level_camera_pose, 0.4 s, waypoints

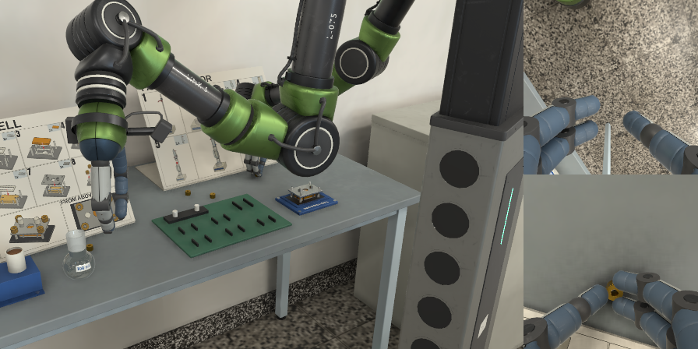R 6 663 1543, 0 100 0, -48 0 -87, 3, tips 0 -11 145, 12 11 146, -12 8 146. L -191 360 679, 0 100 0, 9 0 -100, 19, tips 0 19 146, 12 -17 146, -12 -17 146. Base. Camera 681, 1 40 92, 100 -2 0
R501666636500600500452500413003t500500500i500500500m500500500 L452590420500600500509500400019t500500500i500500500m500500500 B500500500

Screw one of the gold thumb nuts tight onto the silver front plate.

R503657635500600500468500405000t500507497i500496498m500495498 L452590420500600500509500400020t500500499i500500499m500500499
